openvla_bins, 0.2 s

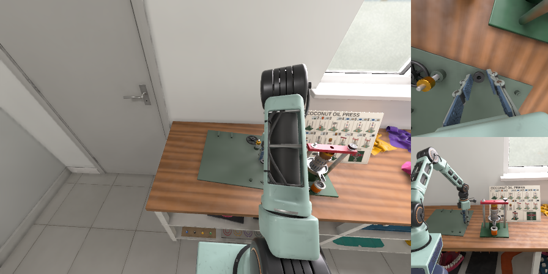R 325 129 868, 0 71 71, 42 64 -64, 42. Base. Camera 738, 0 -70 -71

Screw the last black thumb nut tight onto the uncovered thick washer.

127 128 128 128 128 128 34 128 128 128
